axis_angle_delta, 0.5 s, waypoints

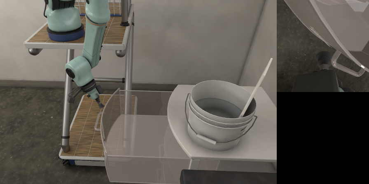R 551 144 140, 16 44 -88, 56 70 45, 40. Camera 1288 336 769, -81 -3 -59, -4 100 0

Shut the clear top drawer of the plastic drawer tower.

position: 0.0 2.9 0.1; rotation: 0.96 -0.19 0.22 2.5
